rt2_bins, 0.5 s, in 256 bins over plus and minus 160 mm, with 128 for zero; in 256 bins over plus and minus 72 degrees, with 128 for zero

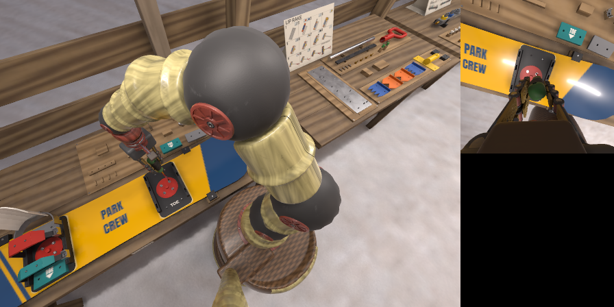R 451 209 208, 0 0 -100, 26 -96 0, 32. Base. Camera 28 155 864, 38 -28 -88, -59 -81 0

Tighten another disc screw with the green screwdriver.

0 122 135 129 127 128 229 211 128 128 128
